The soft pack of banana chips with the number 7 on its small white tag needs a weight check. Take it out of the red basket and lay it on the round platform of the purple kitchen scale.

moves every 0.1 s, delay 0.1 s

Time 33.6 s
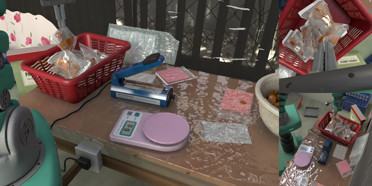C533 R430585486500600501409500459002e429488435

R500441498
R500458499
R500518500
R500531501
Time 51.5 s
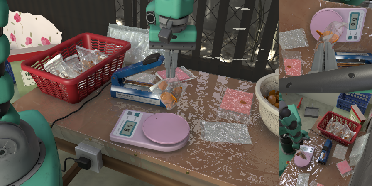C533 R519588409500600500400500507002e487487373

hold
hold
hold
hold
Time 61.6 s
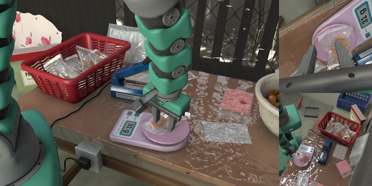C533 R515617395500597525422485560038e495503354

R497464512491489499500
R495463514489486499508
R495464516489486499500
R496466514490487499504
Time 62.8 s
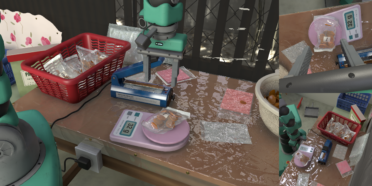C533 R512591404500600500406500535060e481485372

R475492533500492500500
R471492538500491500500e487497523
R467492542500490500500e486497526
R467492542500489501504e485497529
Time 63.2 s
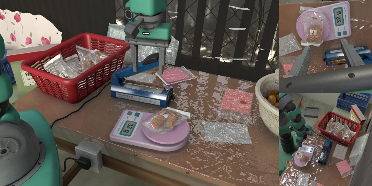C533 R503588417501600500403501524060e476483380

R467494542500489501500e485499531
R468496543501489501505
R468497544501489500500
R469498545501489500506
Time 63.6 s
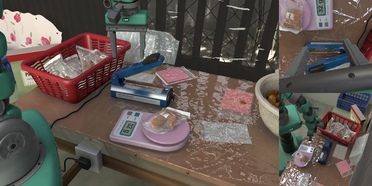C533 R489586435500600499400500508069e469483394

R468500545501489501500
R469502544501489501509
R470504545501489500500
R470506545501489500511
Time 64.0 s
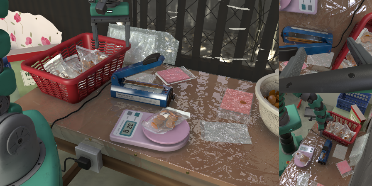C533 R476586454500600499400500491084e462484410

R470507544501489500500
R471508544501489501510
R473510543501489501500
R476510539501490500505
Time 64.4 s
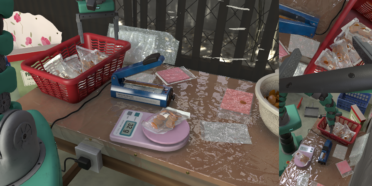C533 R463589474500600499403500475105e454489427

R481508531501492500500
R487505521501495500500
R494502511501497500500
hold
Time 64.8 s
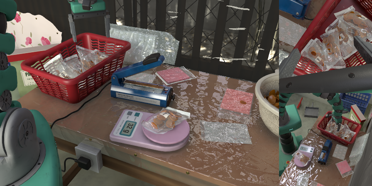C533 R455593487500600499407500464110e448494438

hold
R500499501
hold
hold
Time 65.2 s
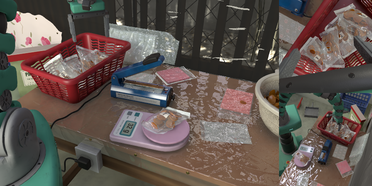C533 R454593488500600500407500463110e448495439

R499508507497499502496
R498518514494497505488
R496527520492495507500
R496528521491494508493
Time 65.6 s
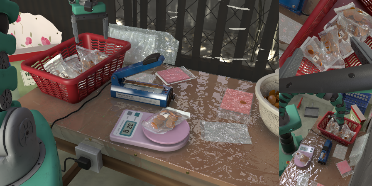C533 R454597491497600495408495461098e449499445

R496530522491493508500
R497528520492494507500
R497526518492495506497
R496526514493496505500
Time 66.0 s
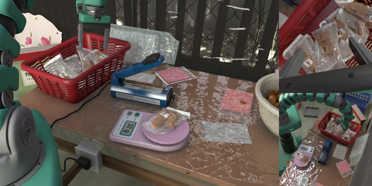C533 R452610501486597481414478454091e451517462

R496526509495497504500
R495524503498498503500
R495522497499499502500
R495520495
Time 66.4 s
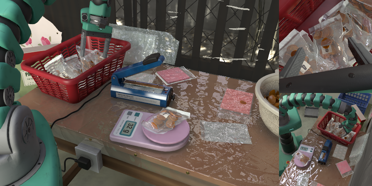C533 R451621505480594472418469452088e450532472

R495520494500500500500
R496517494
R497514495
R498508496
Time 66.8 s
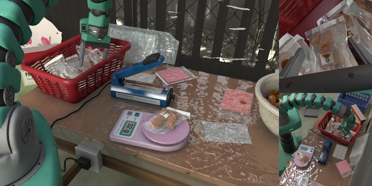C533 R449630503480594472418468452088e450536473

hold
hold
R500499500500500499462
hold
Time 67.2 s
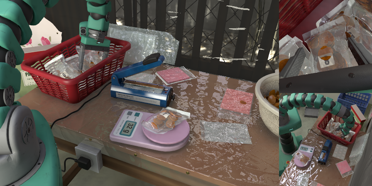C533 R448632502480594472418468452088e450537473

hold
hold
hold
hold
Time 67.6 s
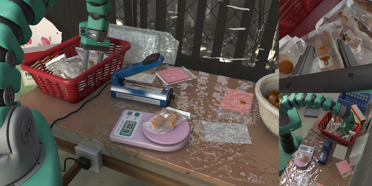C533 R448632502480594472418468452050e450537473

R500499500500500500490
R500499500500500500490
R500500500500500500490
R499500500500500500490
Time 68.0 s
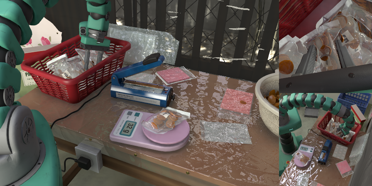C533 R448632502480594471418468452041e450537473

R500499500500500500490
R500499500500500500490
R500500500500500500490
hold
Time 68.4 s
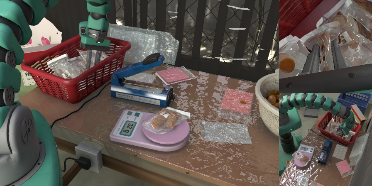C533 R448632502480594471418468453024e450537473

hold
hold
hold
hold
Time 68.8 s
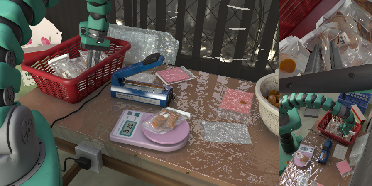C533 R448632502480594471418468452017e450537473

hold
hold
hold
hold
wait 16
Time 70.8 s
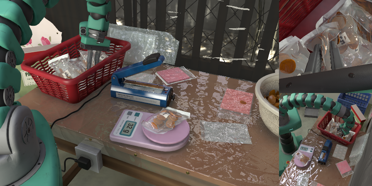C533 R448632502480594471418468452017e450537473

hold
hold
hold
hold
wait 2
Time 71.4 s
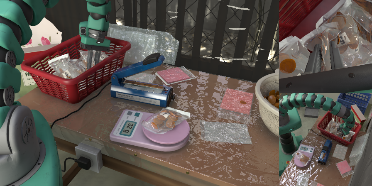C533 R448632502480594471418468452017e450537473

hold
hold
hold
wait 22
R501494500501500497500
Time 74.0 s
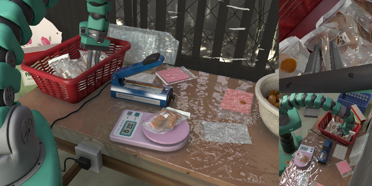C533 R448632502480594471418468452017e450537473

R502489501501500494500
R502487501500500493500
R503488502500500494500
R503489501500500494500
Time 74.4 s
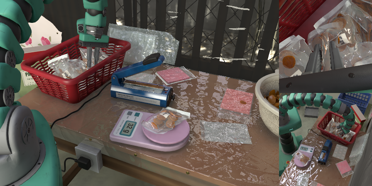C533 R449629502487595472416475452017e447534472

R503491501500500494500
R502494501500500493500
R503495501500500493500
R504497501500500494500
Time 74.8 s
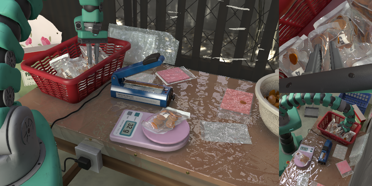C533 R450626503496596472414483452017e444530472

R504497500500500494500
R503497500500499494500
R503497500500499495500
R502498500500500497500
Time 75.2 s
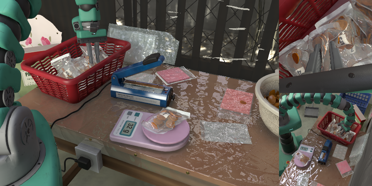C533 R452625503505596472413490452016e440529472

R501499500
hold
hold
hold
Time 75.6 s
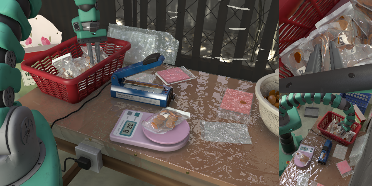C533 R453625503506596472413492452016e440529473

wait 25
R499503499
R498507499500500500534
R498505499
hold
hold
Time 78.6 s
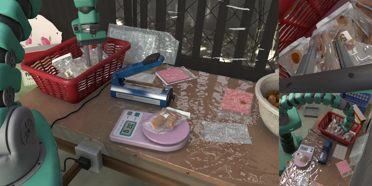C533 R452627503506596472413492452051e439531473

R500498501500500500508
R499489503
R498479505501500500508
R497473504
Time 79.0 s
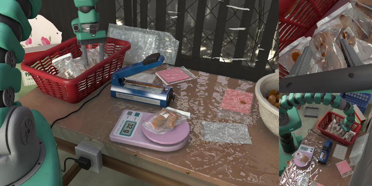C533 R452626504506596472413492452058e439530473

R497472502501500500507
R495469495504500501500
R493466486507499502507
R491466478508499503500
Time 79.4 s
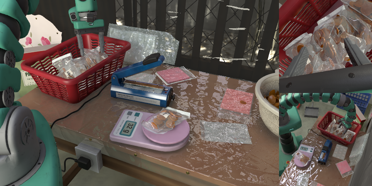C533 R450614504506597476413493451073e438521469

R490467476509499503500
R490466473509499503507
R490465471510498503500
R491468473508499502503
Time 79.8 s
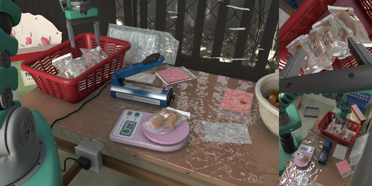C533 R447600494503599490414497449087e439502451

R493475479506499502500
R496485489504499502500
hold
R499498499
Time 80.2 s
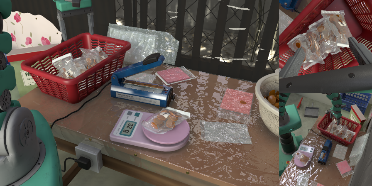C533 R444590484500600501415501447090e440490435

hold
hold
R490509499500500500479
R480520499500499500460
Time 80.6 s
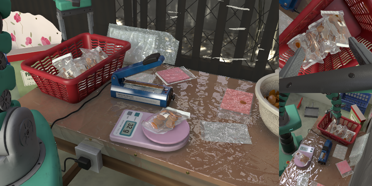C533 R444589484500600500415500447090e440490435

R471528498499498500460
R469531499500498500460
R473530499501498500477
R482526499500498500474
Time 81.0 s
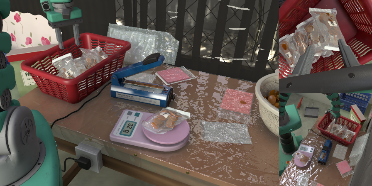C533 R433601484500600500416500445050e433496440

R488522500500498500500
R492521501500498501500
R495520502501497501500
R496520503501497500500
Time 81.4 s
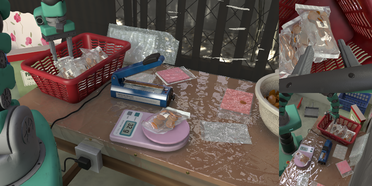C533 R427612484500600499418500443043e428502444

R495519500500497500500
R495519500500496500500
R495515499501496500500
R494511498500495500500
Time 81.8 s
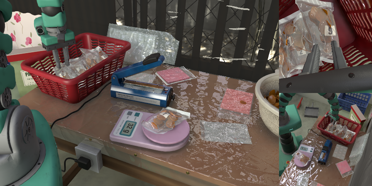C533 R425621485500600500421500439024e427508448

R494506496500495500500
R494504496500495500500
R495502496500495500500
R495502497500495500500
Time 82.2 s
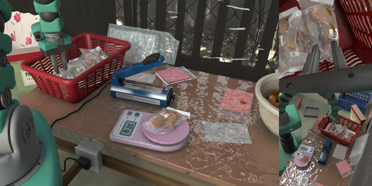C533 R422624484500600500426500433024e425510449

R494502497500494500500
R494502497500494500500
R495502497500495501500
R495502497500495501500
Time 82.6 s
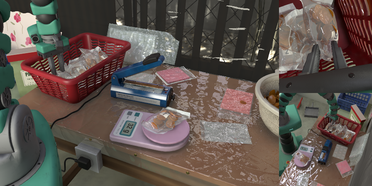C533 R420626482501600500432501427024e424511449

R494502498500495500500
R494502498500495500500
R494502497500495500500
R495502497500496500500
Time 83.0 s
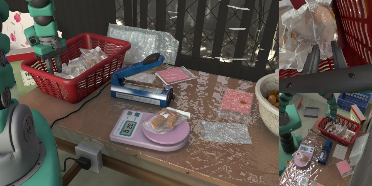C533 R417627481500600500438500422024e423511449

hold
R500500499499499500500
R500499499
hold
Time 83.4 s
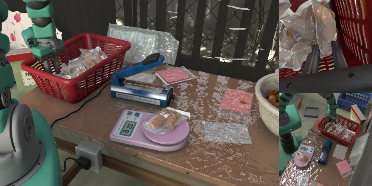C533 R416627481500600500441500419024e422512449

hold
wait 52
R503499504
R506499508
R508499510
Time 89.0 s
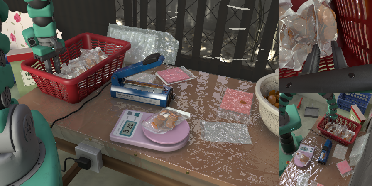C533 R417627482500600500441500419024e422512449

R508499510501499500500
R507499510501498500500
R507498509500498500500
R507498509500498500500
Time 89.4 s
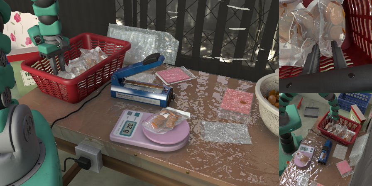C533 R420627486500600500442500418024e425513451

R507498509500497500500
R507498509500497500500
R507498509500497499500
R504499506
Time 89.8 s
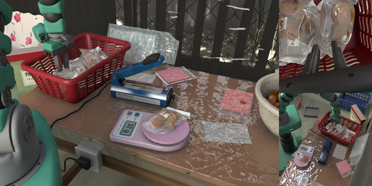C533 R424626490500600500446500416024e428514453

hold
hold
R500500499
hold
hold
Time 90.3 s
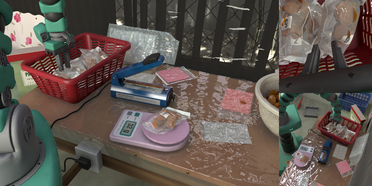C533 R424626491500600500447500416024e428514454

hold
hold
hold
hold
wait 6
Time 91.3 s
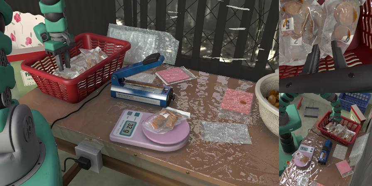C533 R424626491500600500446500416025e428514454

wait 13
R500489500
R500478500500500500503
R501472499
R503471497500501500513
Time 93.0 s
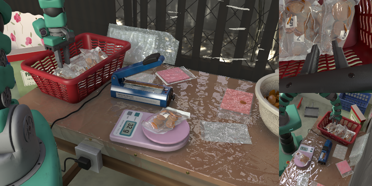C533 R424621491500600500446500416027e429511452

R506469494
R510469491500502500530
R517468484499504500500
R523466478499506500529
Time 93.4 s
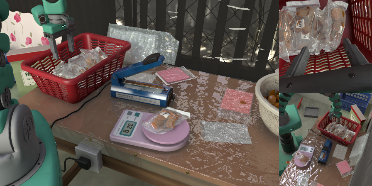C533 R428608487500600501444501417070e431502445

R525467476499507500500e523477470
R524471478499506500512e521480472
R519477483500505500500e514484478
R513484488e508490486
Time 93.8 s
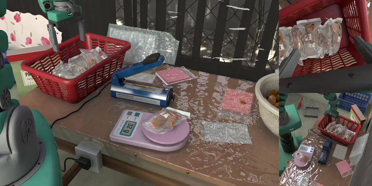C533 R438595477500600501437500422110e440492432

R506491494e504495493
R502496498499501500500
hold
hold
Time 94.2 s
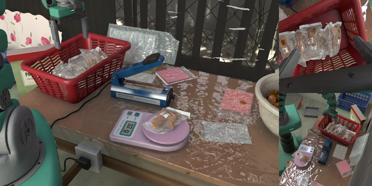C533 R440592475500600500435500424110e442489428

R494510502500501499488
R488522504500502499467
R483532505500503500500
R481537504500503501489
